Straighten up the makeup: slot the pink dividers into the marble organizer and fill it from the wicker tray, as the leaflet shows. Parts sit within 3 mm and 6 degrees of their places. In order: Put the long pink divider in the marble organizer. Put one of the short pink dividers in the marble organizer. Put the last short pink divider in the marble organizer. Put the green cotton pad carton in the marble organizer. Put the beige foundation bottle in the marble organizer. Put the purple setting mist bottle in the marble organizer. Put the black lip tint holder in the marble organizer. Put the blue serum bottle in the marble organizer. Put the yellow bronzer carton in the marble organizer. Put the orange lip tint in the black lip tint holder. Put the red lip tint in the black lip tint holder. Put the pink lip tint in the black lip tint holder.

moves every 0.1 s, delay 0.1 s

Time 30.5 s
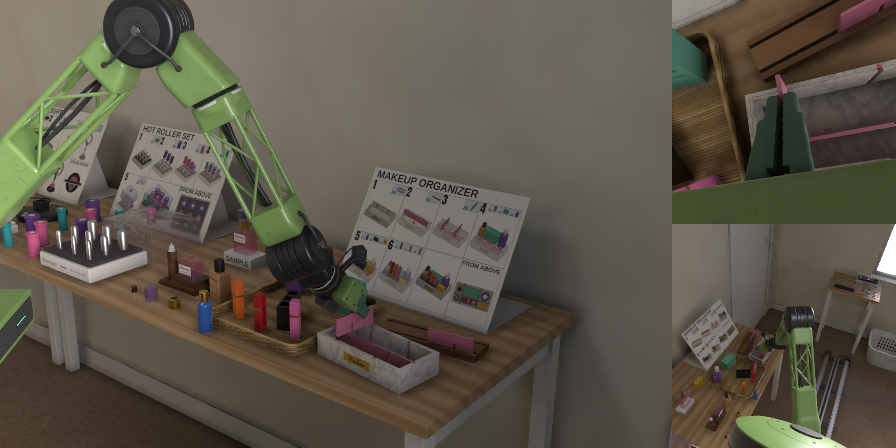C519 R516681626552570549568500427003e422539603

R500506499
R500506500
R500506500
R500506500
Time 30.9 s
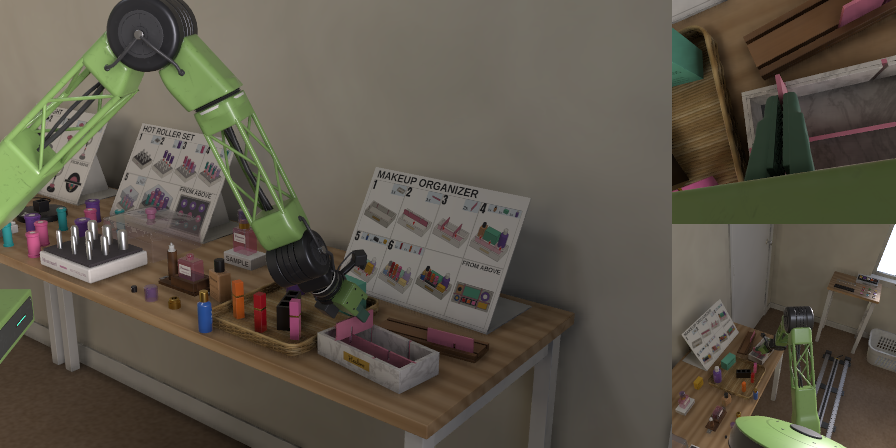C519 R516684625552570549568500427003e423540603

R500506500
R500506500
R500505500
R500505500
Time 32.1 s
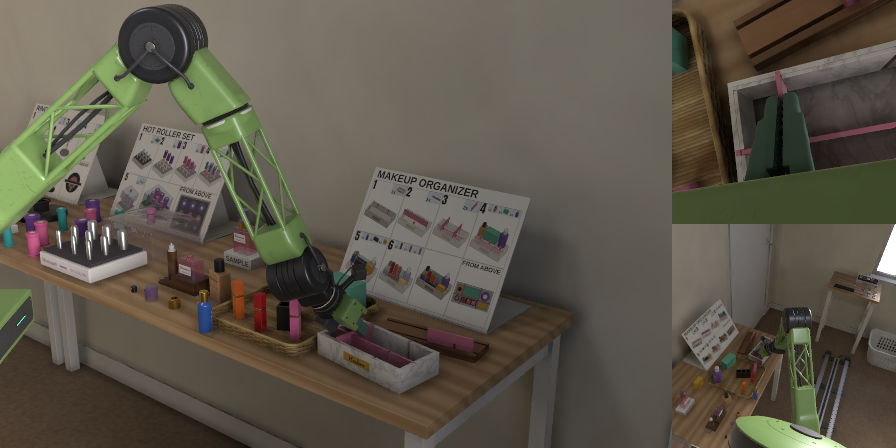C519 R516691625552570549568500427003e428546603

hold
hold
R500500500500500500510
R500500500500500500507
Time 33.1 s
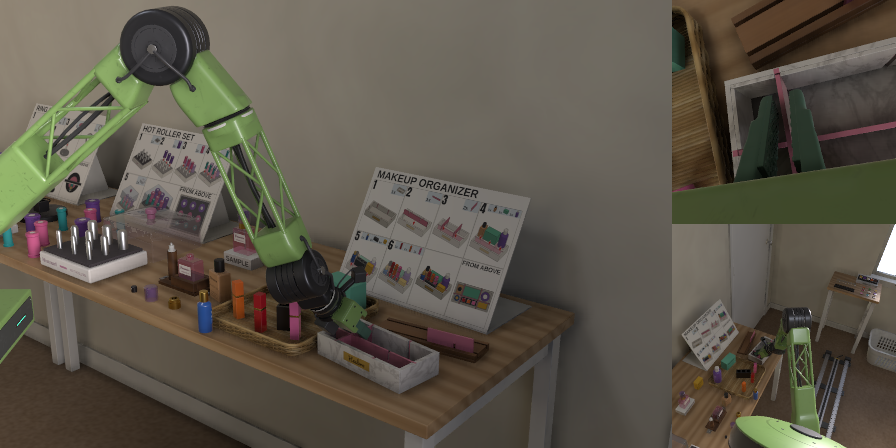C519 R516692625552570549568500427013e428546602

R509480497497509500500
R517479496494517501500
R523483494492523502500
R525488493491525504517
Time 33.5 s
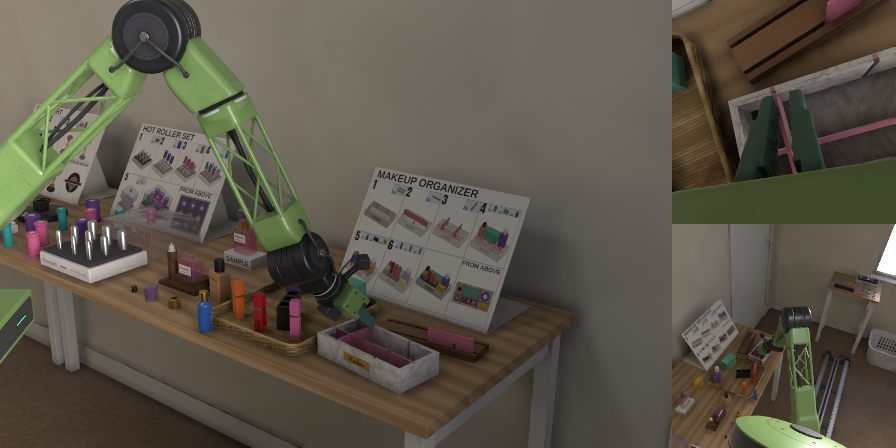C519 R520685624558572539558497419013e424540607

R526494492491527508500
R527494493492528510500
R524497496495525509500
R521497496496521507500
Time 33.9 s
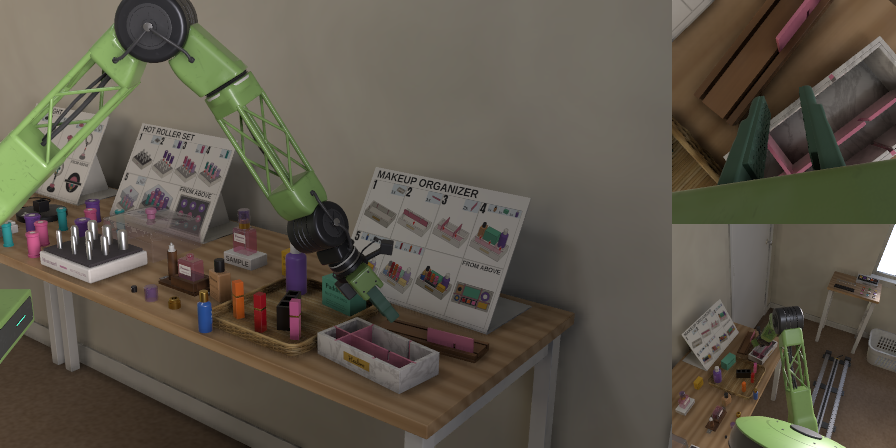C519 R532681621557582504520490403030e424540620

R519496494496519505500
R519498495496519506500
R518500495497519508500
R517501497498519510500
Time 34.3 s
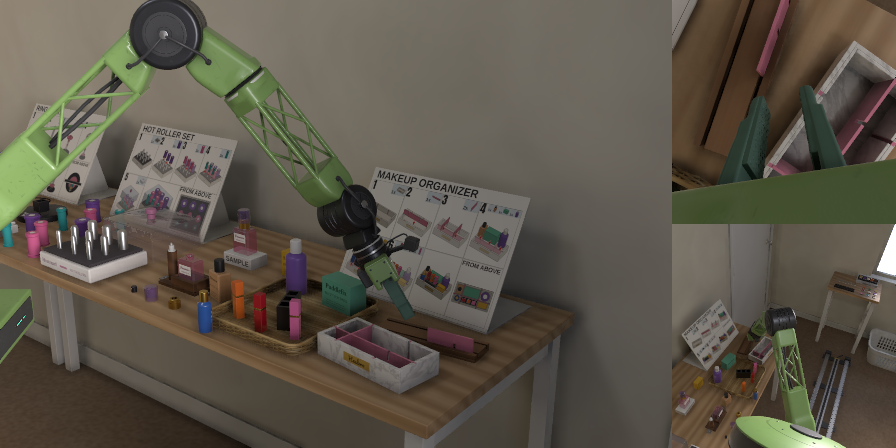C519 R540680619547587485493486401030e428545626

R516503498500519512500
R516504500504519515500
R515505500508519516500
R515505503512518515500
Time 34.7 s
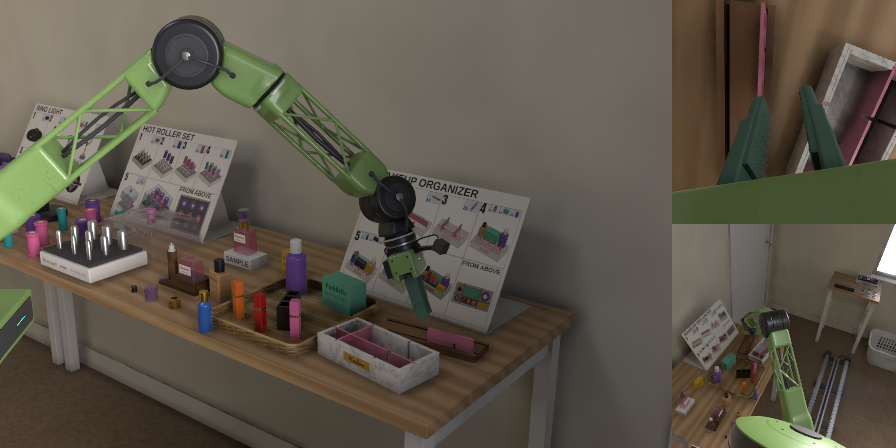C519 R546681619524594478469486406030e438557627

R515506505514517513500
R513506505514514510500
R510507504512510507500
R506507502509506504500
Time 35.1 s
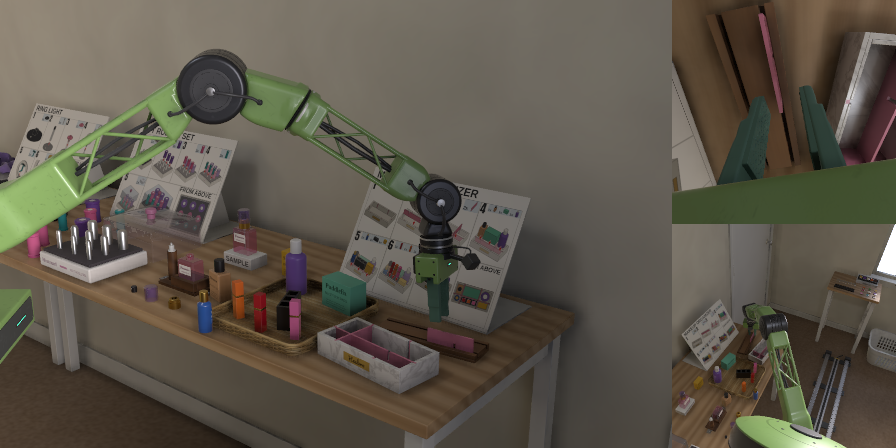C519 R552684620504600491451495413030e446568624

R504506501505504502500
hold
R501500500
R500500500
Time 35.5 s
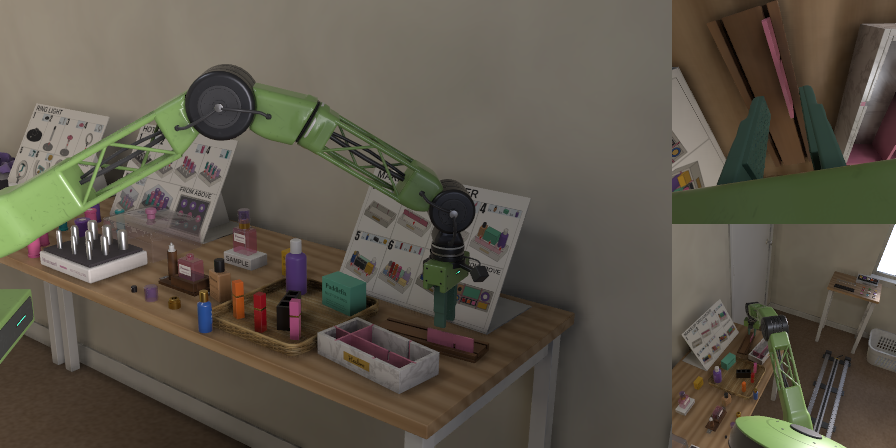C519 R554686621500600500445500416030e449573621

hold
hold
R499507500
R499514499
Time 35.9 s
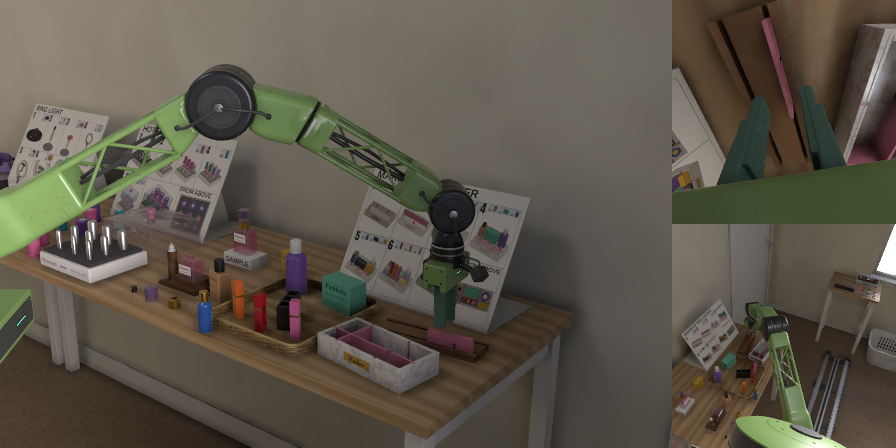C519 R554686621500600500445500416030e449573621

R500520499
R500520500
R500517500
R500510500
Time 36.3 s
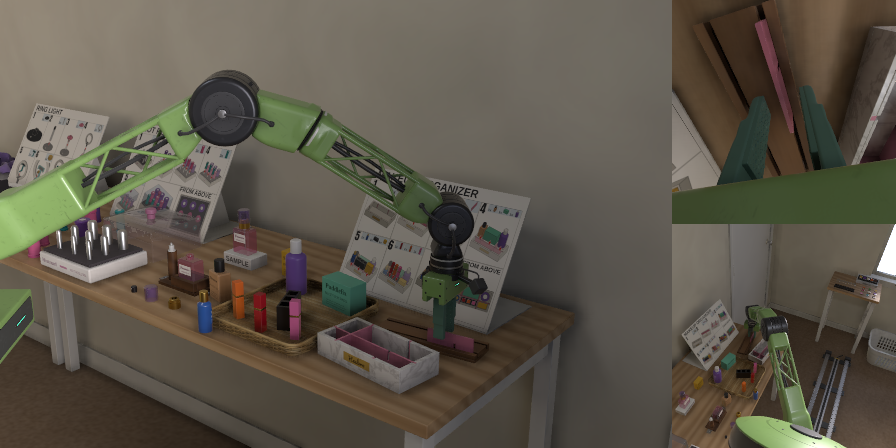C519 R553694621500600500445500416030e451577621

R500504500
hold
R500500500501500500470
hold
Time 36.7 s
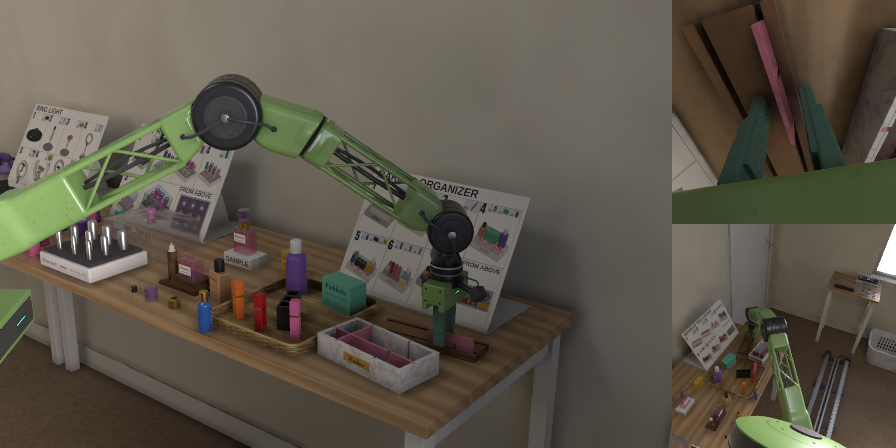C519 R553696621500600500445500416030e452577621

hold
hold
hold
hold
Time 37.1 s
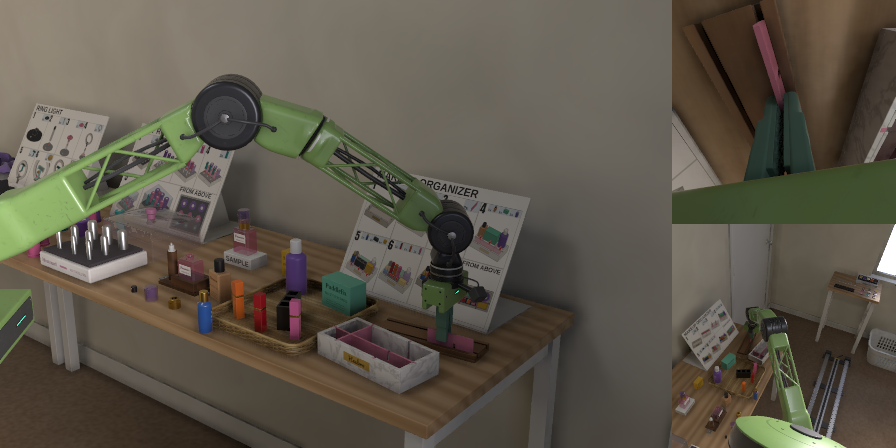C519 R553696621500600500445501416003e452577621

hold
hold
R500493500
R499485500500501500500
R495476497499510500500
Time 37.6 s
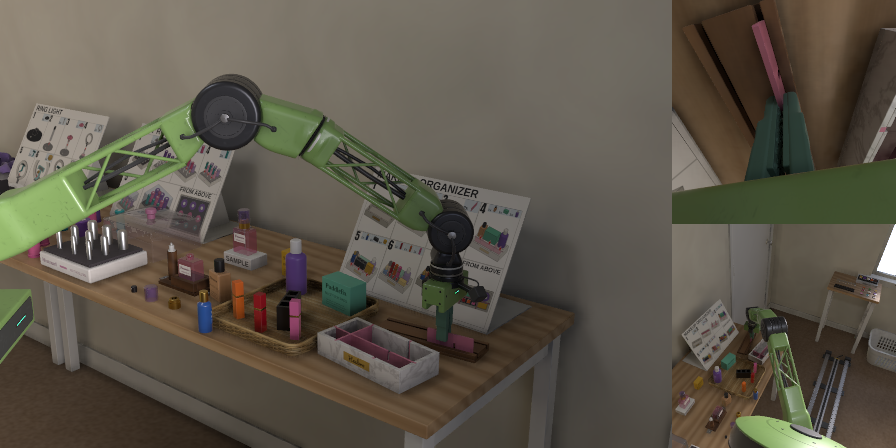C519 R553695621500600500445500416003e451577621

R491473493499520500500
R488476490500527500500
R486482489500530500500
R485489489500532501500
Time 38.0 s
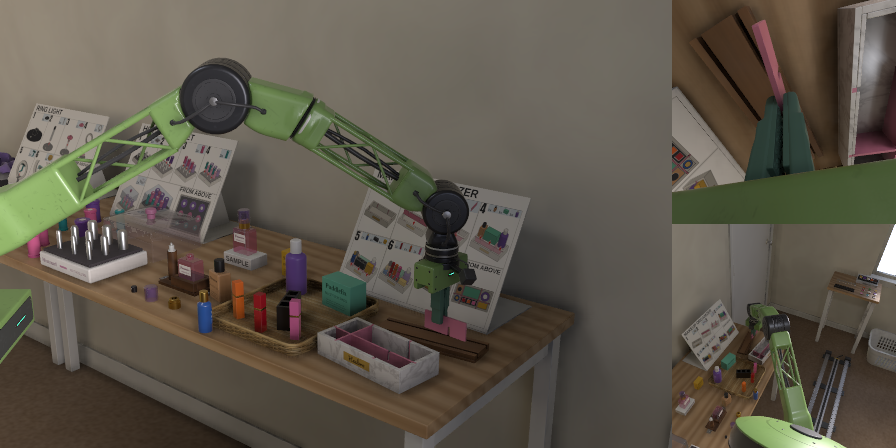C519 R549684617501600500422500437003e445567619

R485491489500532500500
R486494489500532500500
R486495490500532500500
R485497489500533501500
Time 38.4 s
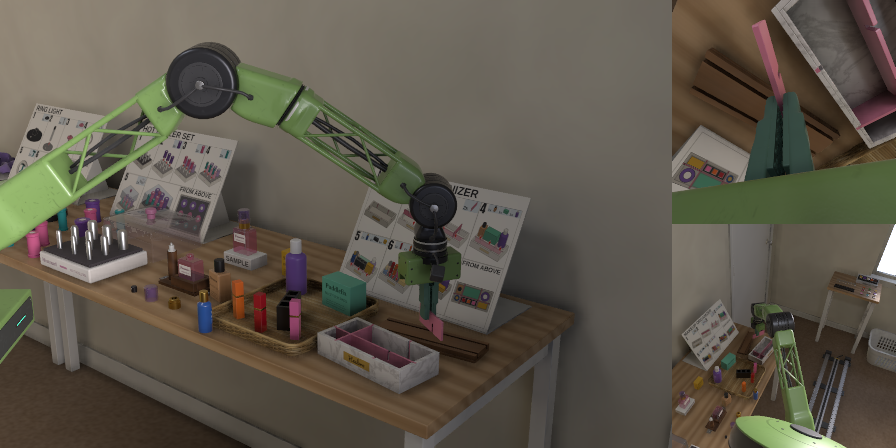C519 R543680613501600500402500480003e441560616

R485498488500533501500
R485498488500532500500
R485500489500532500500
R485502490500531500500
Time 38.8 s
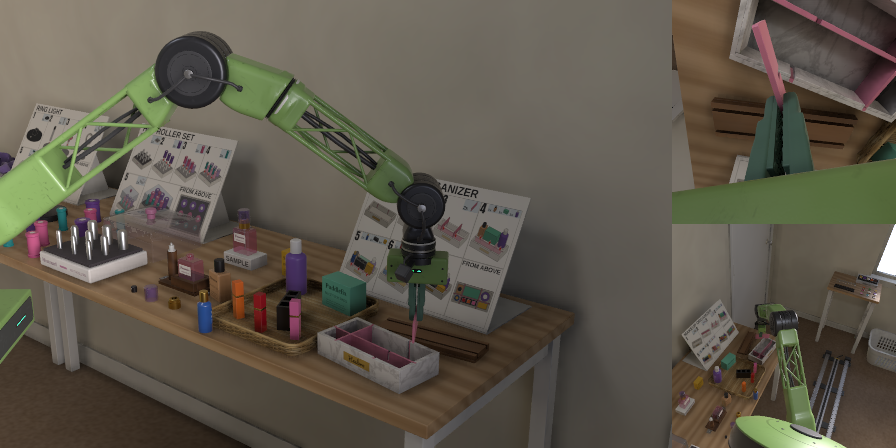C519 R536679608500600500404500529003e437556613

R487504490500530500500
R488503491500526500500
R491505493500521500500
R493507495500514501500
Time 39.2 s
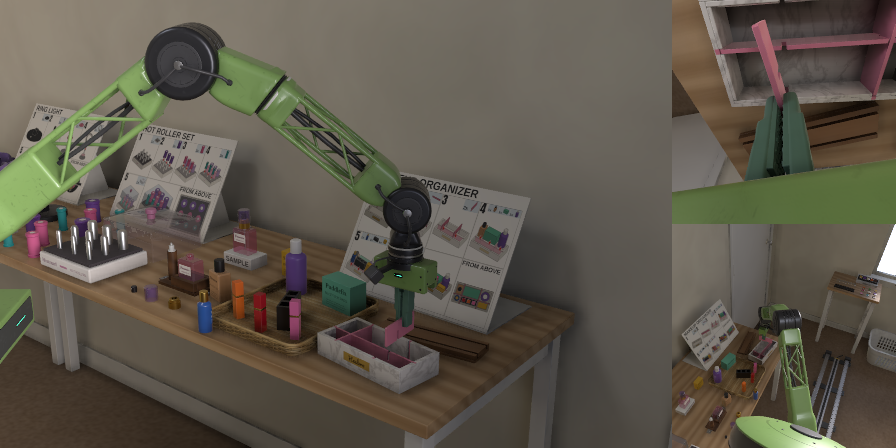C519 R531681604500600500424500565003e435553611

R496507497500508501500
R498505499500504500500
hold
hold
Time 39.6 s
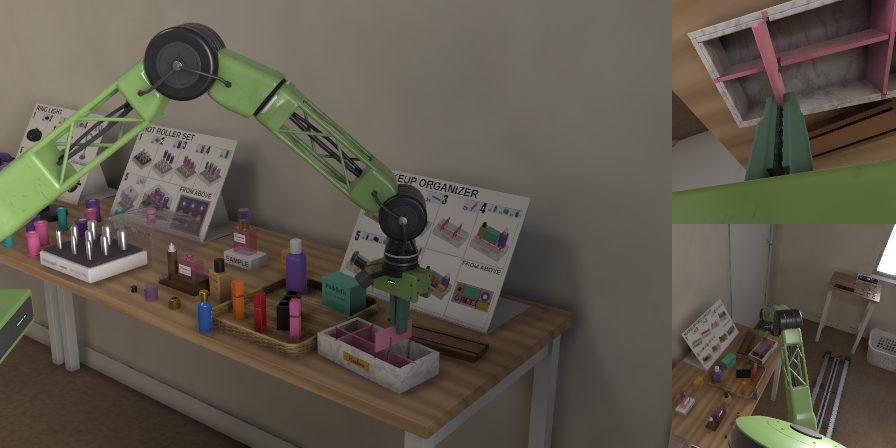C519 R529683603500600500432500573003e435553610

hold
hold
R500502500
R500505500
R500506500
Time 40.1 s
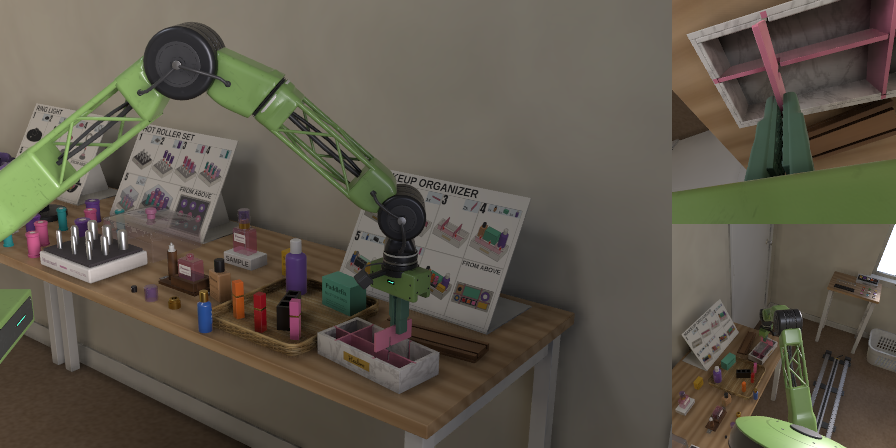C519 R529684603500600500432500573003e436554610

R500506500
R500505500
R500505500
R500505500
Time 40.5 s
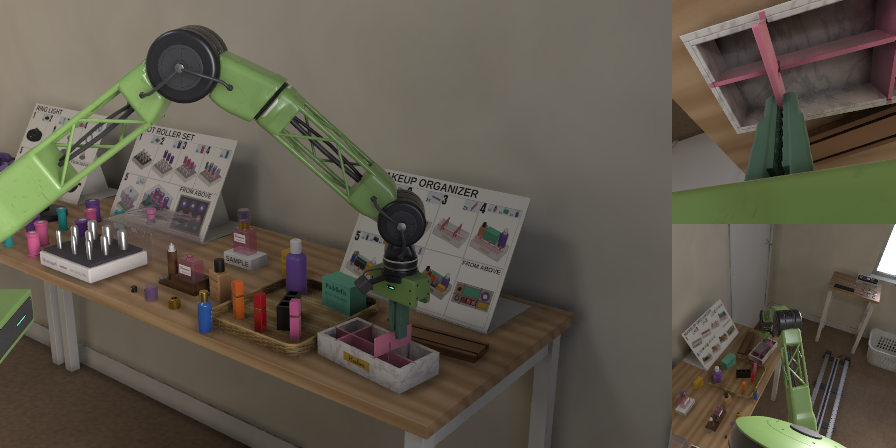C519 R529686603500600500432500573003e437555610

R500507500
R500506500
R500505500
R500505500
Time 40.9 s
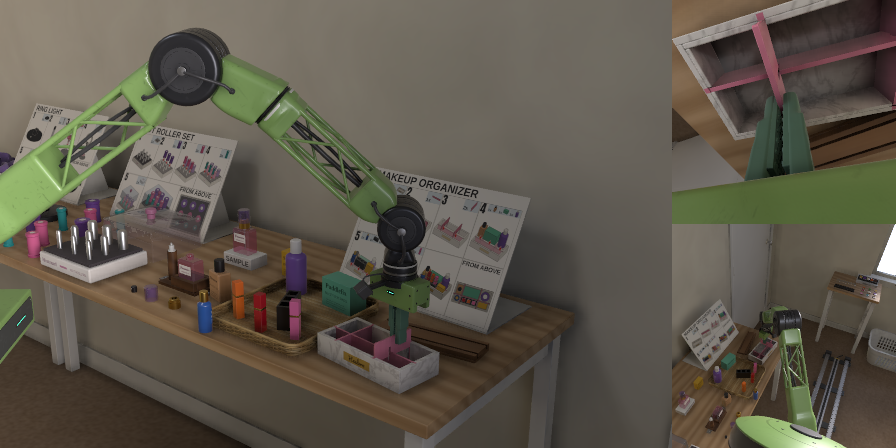C519 R529689603500600500432500573003e437556610

R500506500
R500506500
R500506500
R500505500
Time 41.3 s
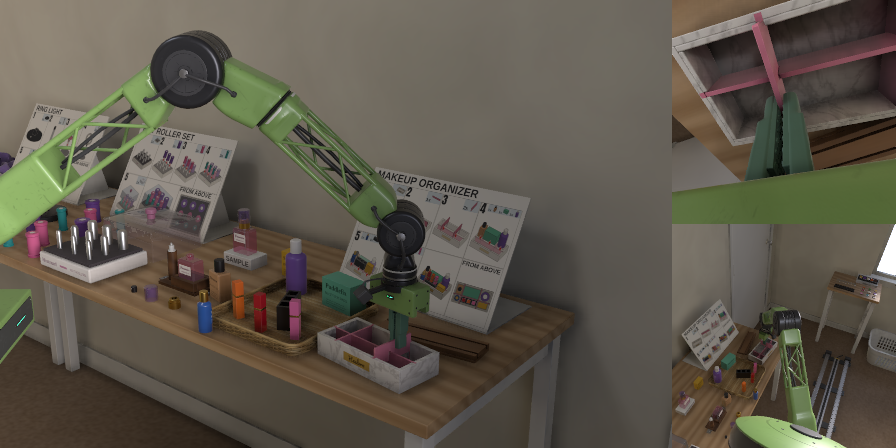C519 R529691603500600500432500573003e438557610

R500505500
R500506500
R500506500
R500506500
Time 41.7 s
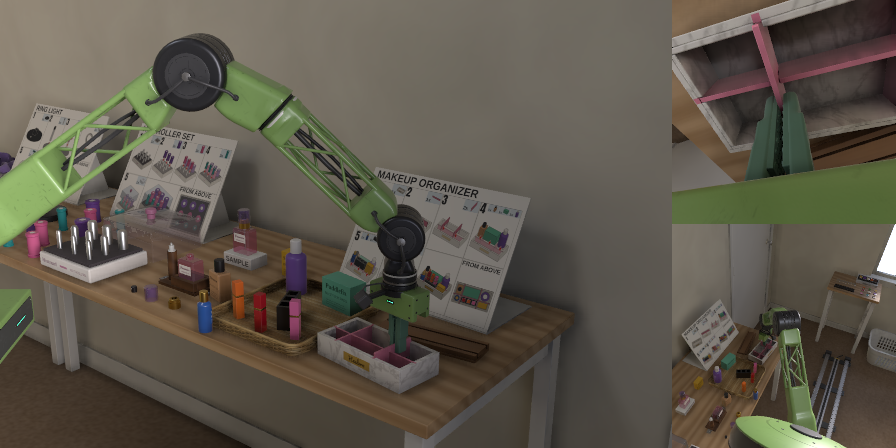C519 R529694603500600500432500573003e439559610

R500505500
R500504500
hold
hold
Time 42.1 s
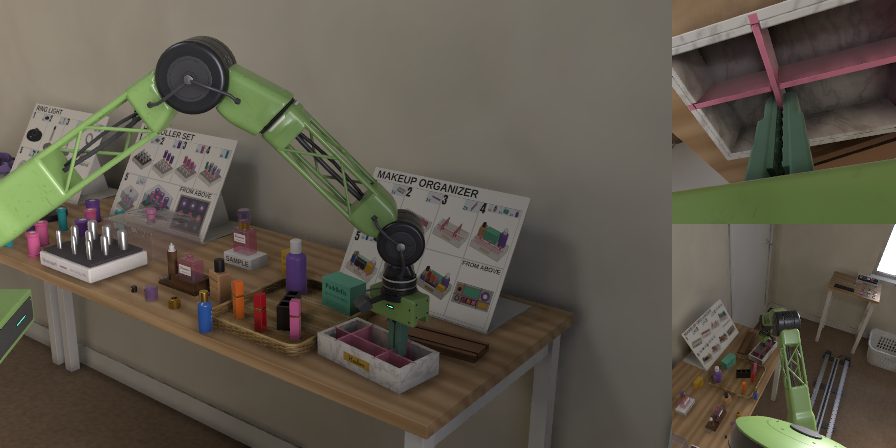C519 R529695603500600500432500573003e440559610

R500501500500500500510
R500501500500500500507
hold
hold
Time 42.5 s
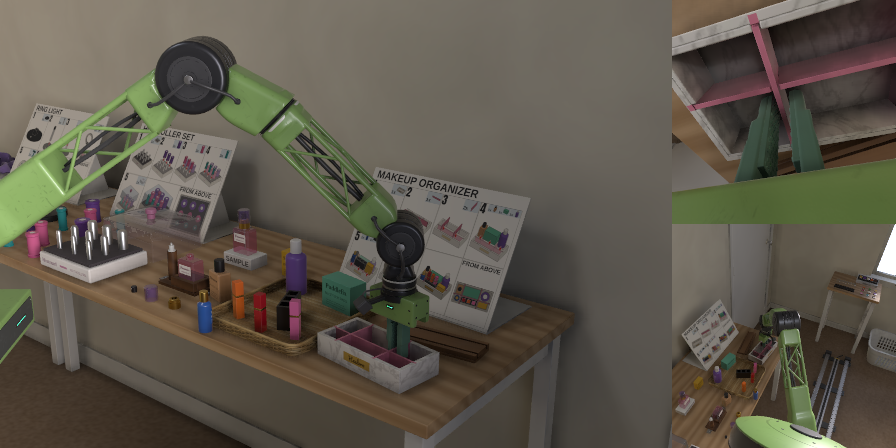C519 R529696603500600500432500573013e440559610

hold
hold
R500492500
R499483501500502501500
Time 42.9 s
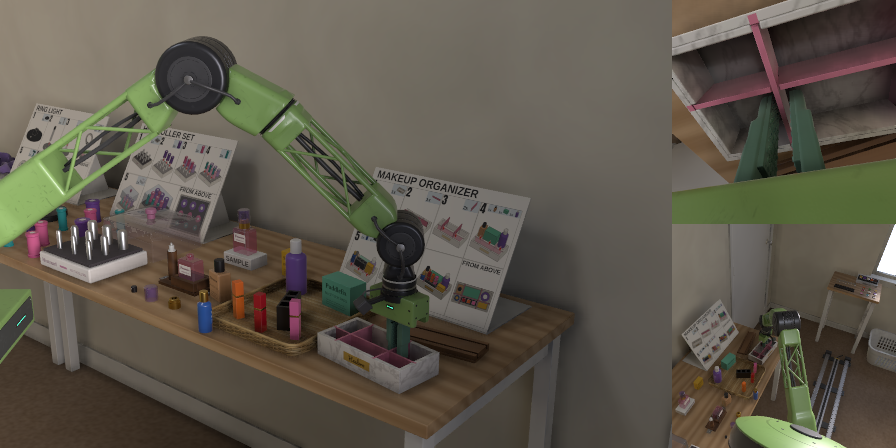C519 R529695603500600500432500573013e439559610

R496473507498510502500
R493470513496519504500
R490473519496526506500
R488479521496530508540
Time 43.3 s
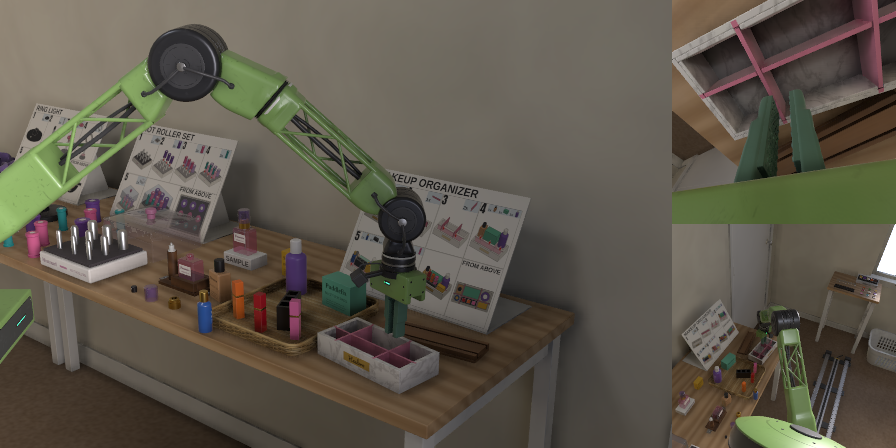C519 R526683608494600497452500588013e435553614

R487486524497532509540
R487488525498532509540
R487490525499532509540
R487491526500532509540
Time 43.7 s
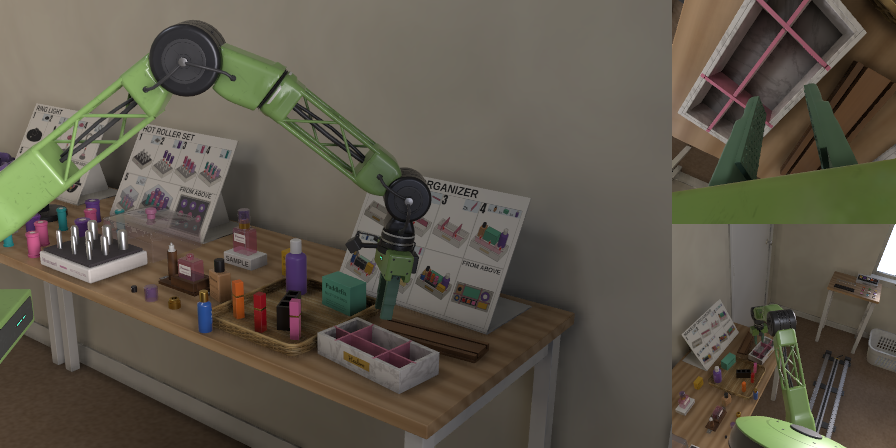C519 R521677619480598499498500600053e436553620

R488492526501532509540
R488493526503532509537
R489495527504532509500
R489495528505532508500
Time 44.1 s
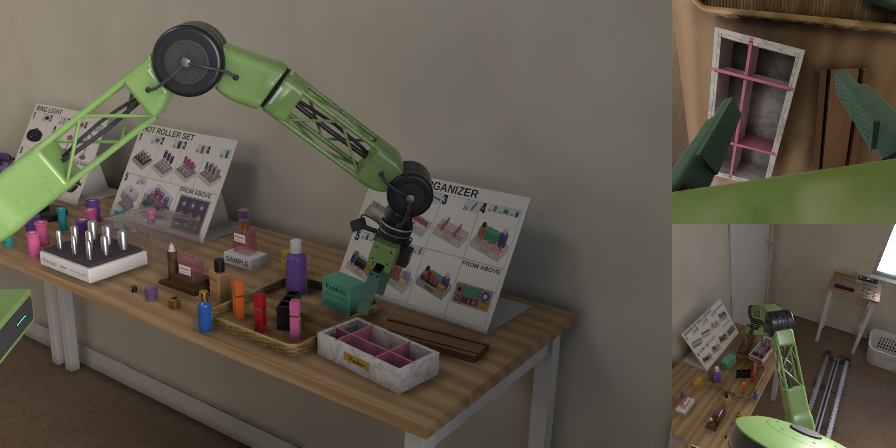C519 R516674630471595514544500590104e436553621

R490495529506532507500
R490495528506532507500
R492496528507532506500
R493496529508532505500
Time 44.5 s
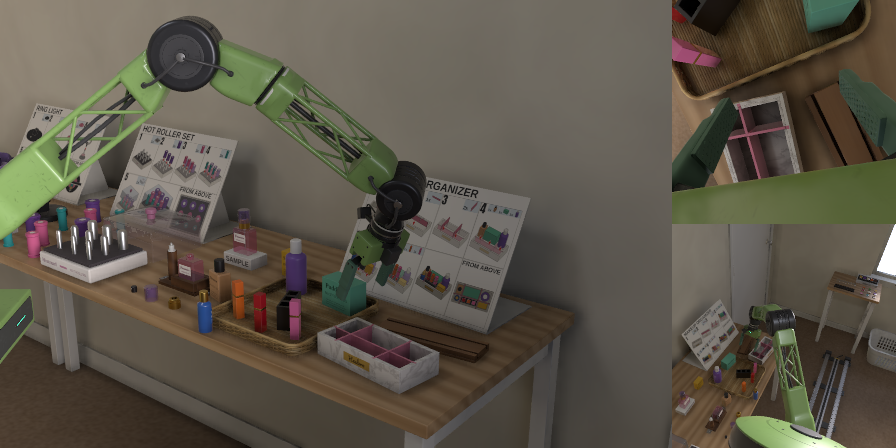C519 R512672641472590532577501564104e434551621

R493495528509532504500
R494497527509532503500
R495498526509532502500
R496497526509532500500
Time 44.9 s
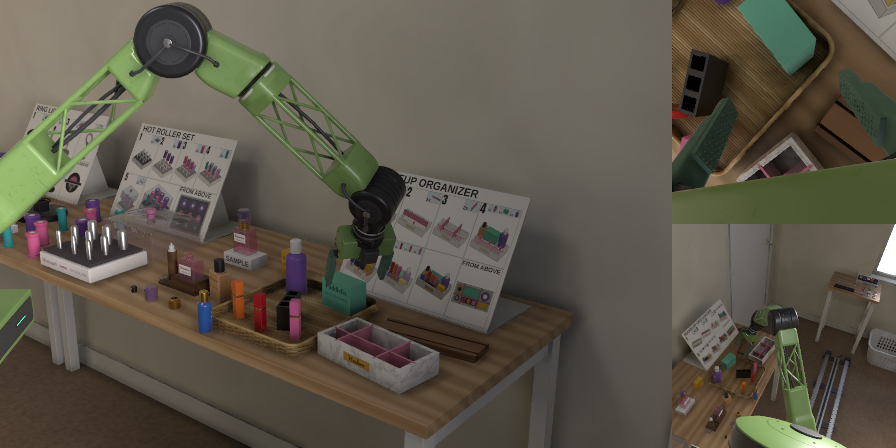C519 R509671653488584553598501522104e429545620

R497498526509532499500
R497498524509532498500
R498500520508528498500
R498500517507524497500
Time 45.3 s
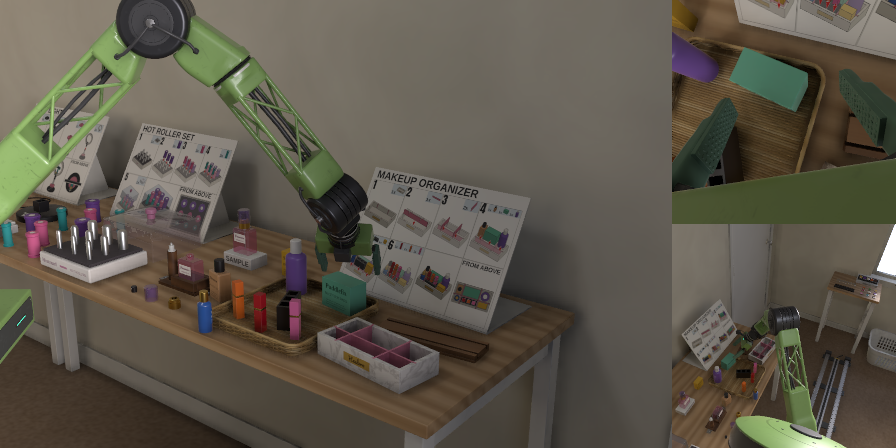C519 R508670665519575563596500471104e420536623

R499501515505522497500
R498500513504520497500
R498501512504519497500
R498503510504518497500
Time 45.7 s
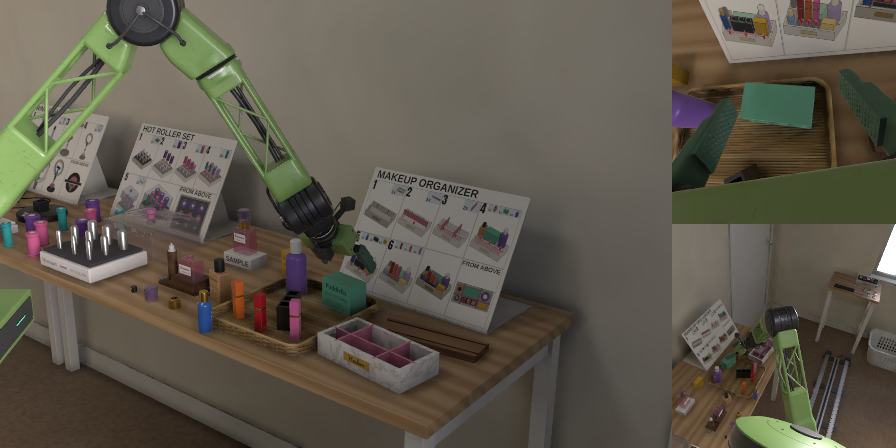C519 R508670671541569559582500443104e415532629

R498502510504516497500
R499503509503515497500
R499504506502511498500
R499504504501507499500
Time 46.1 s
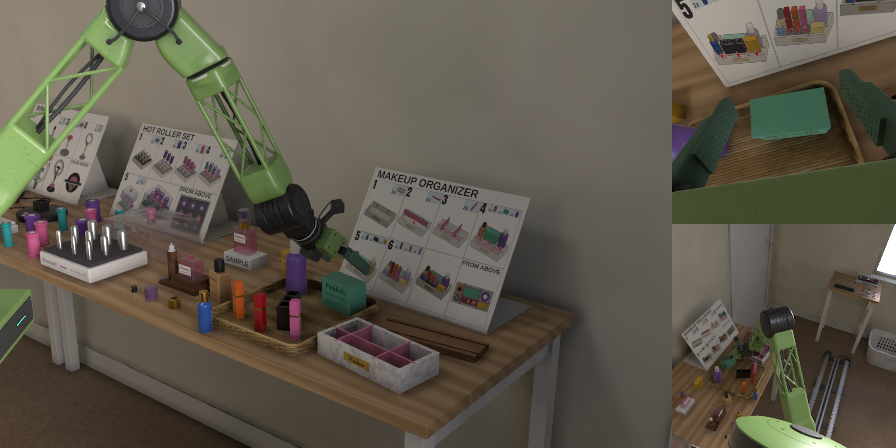C519 R507672675555565552569500427104e414531635

hold
hold
hold
R501504501
R501510501500500499500
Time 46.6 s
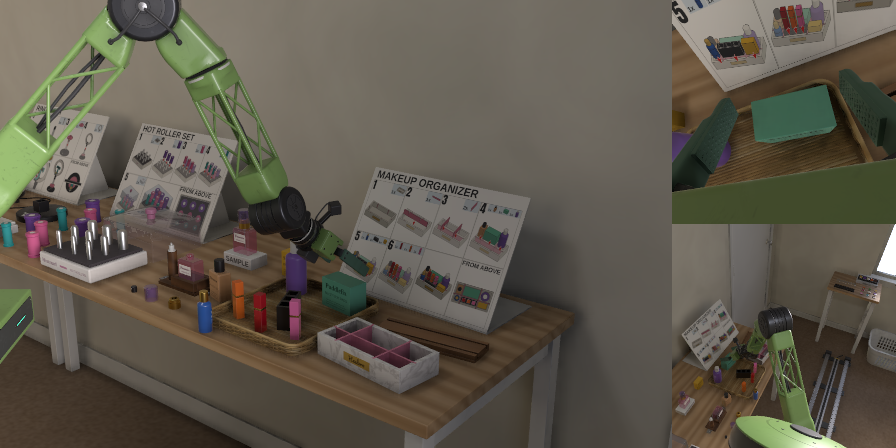C519 R507672675557565551567500426104e414531635

R501516501
R500519500
R500519500
R500516500
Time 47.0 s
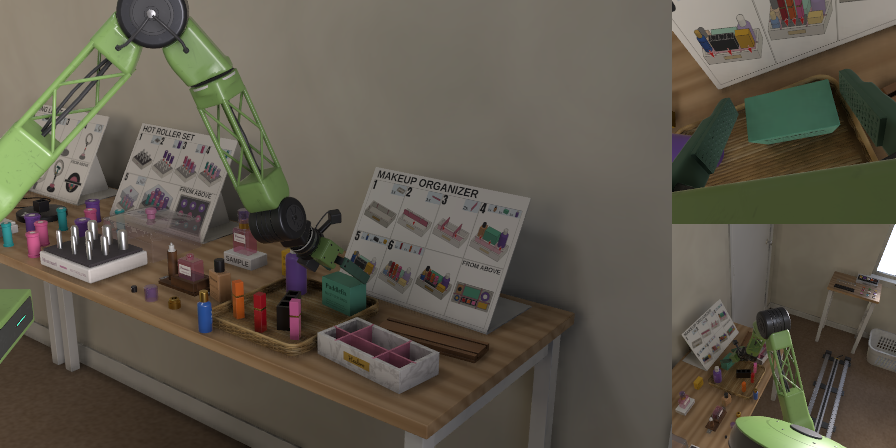C519 R507678675557564551567499426104e418535636

R500511500
R500507500
R500503500
hold
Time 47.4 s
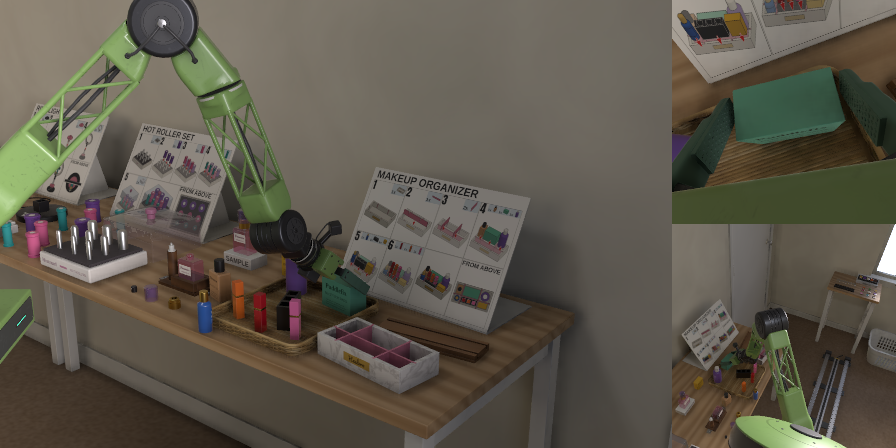C519 R507683675557564551567499426104e422539637

hold
R500499500500500500482
hold
hold
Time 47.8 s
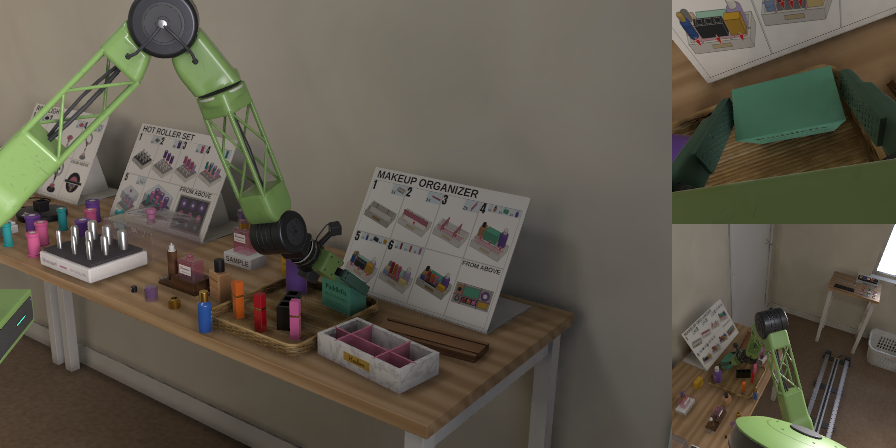C519 R507684675557564551567500426099e422538637

hold
hold
hold
R500494500500500500494
R500486499
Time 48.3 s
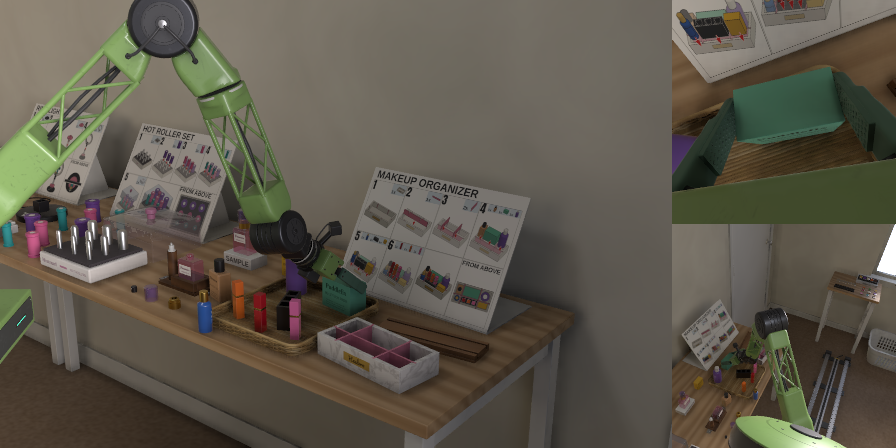C519 R507684675557564551567499426091e421538637

R501476495
R503470488
R507471474
R511477461
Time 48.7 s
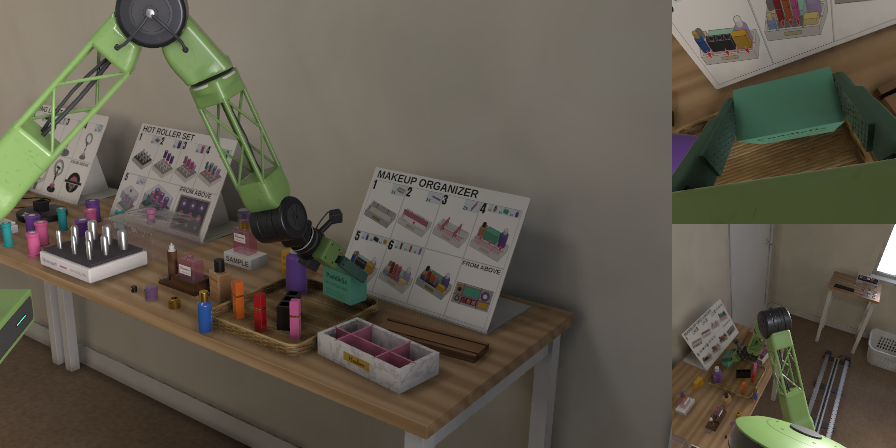C519 R508673672557564551567499426091e414531632

R513485454
R513488452501499500500
R514492451
R514496451
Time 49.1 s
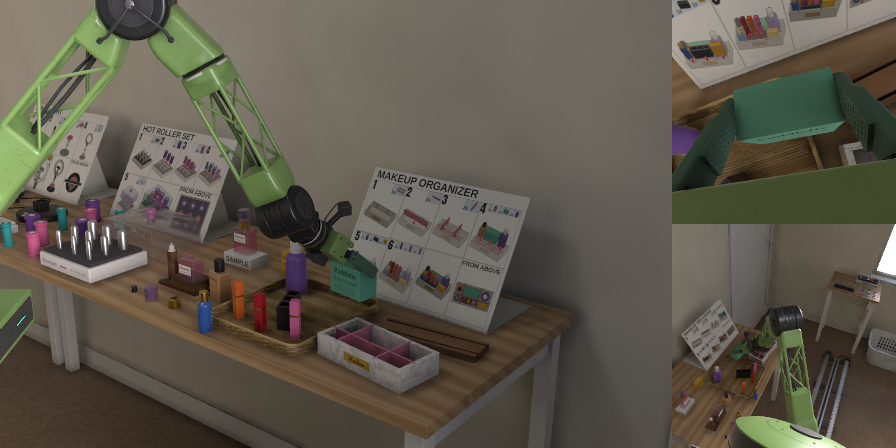C519 R513667655557564552567500426091e413530621

R514498452
R514500451
R514501453
R512503457
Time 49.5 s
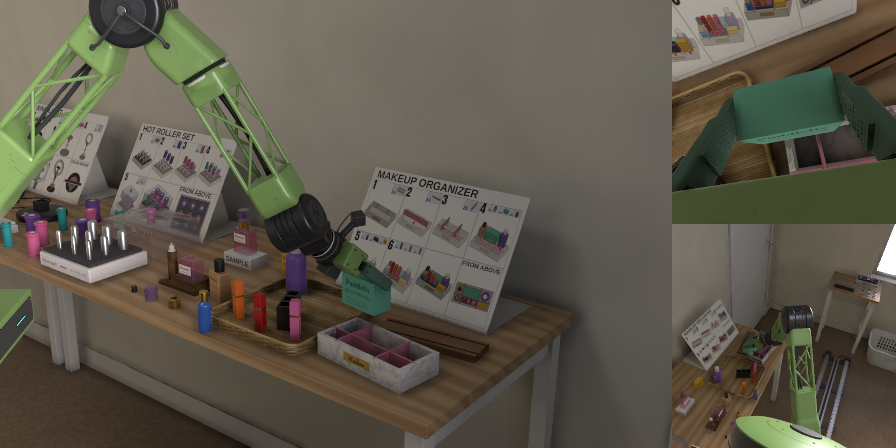C519 R519666634557564552568500426091e415532608

R510506464
R508507472500500500500
R505506482
R502506490
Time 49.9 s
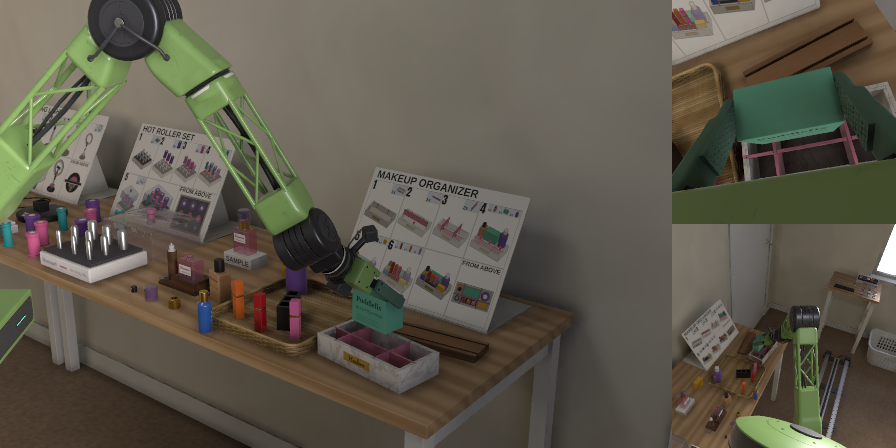C519 R523668617556564552568500426091e418536597

R501505496
hold
hold
hold
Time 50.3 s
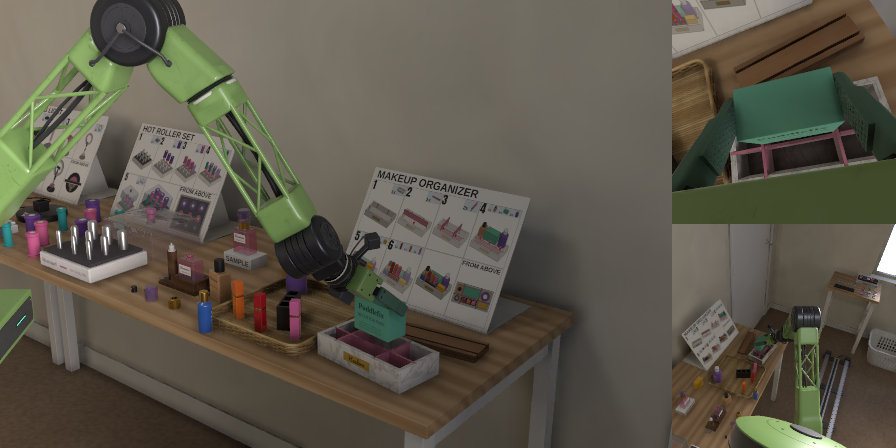C519 R524670615557564552568500426091e419537596

R500504500500499500500
R501508501
R501514501
R500518501
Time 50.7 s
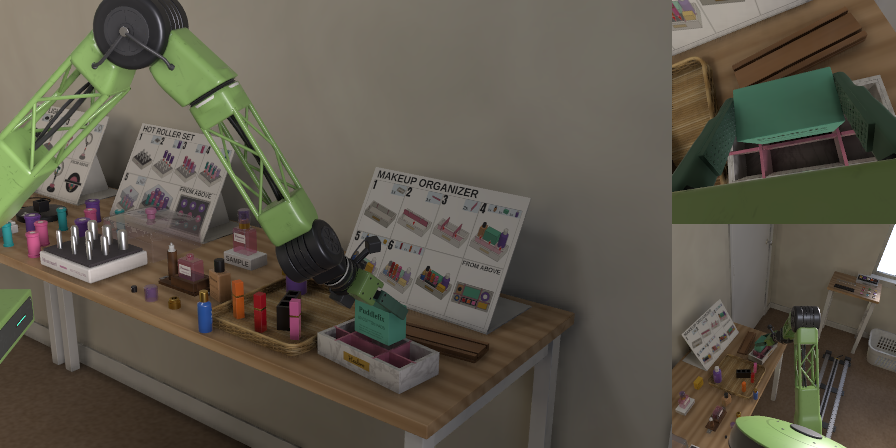C519 R524673615556564553568500427091e421539596

R500519500
R500518500
R500513500
R500510500
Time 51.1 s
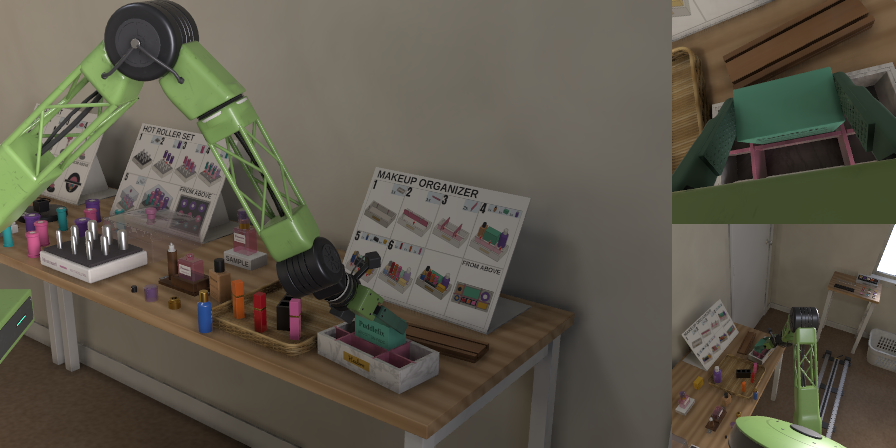C519 R524680615556564553568500427091e424543595

R500507500
R500505500
hold
R499501500
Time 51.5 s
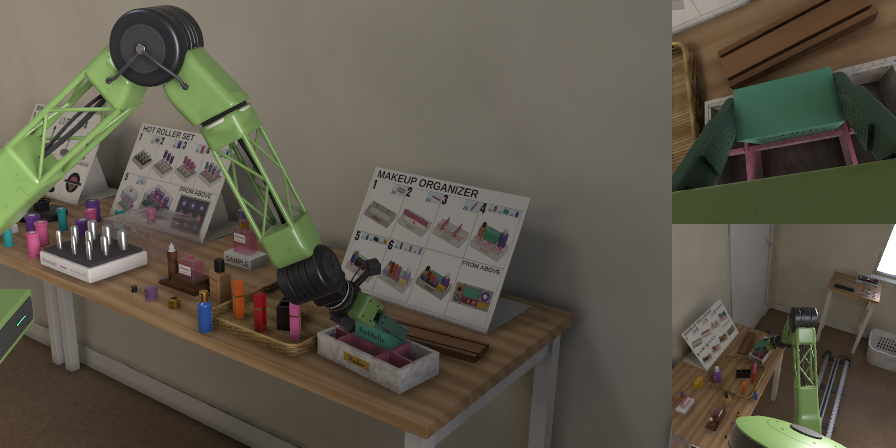C519 R524683615556564553568500427091e426545595

hold
hold
R500500500500500500513
hold
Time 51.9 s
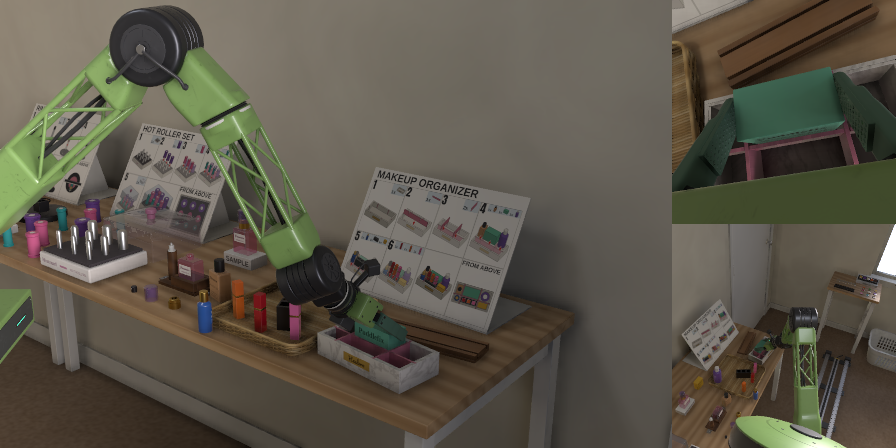C519 R524683615556564552568500427091e426545595

hold
hold
hold
hold
R500493500
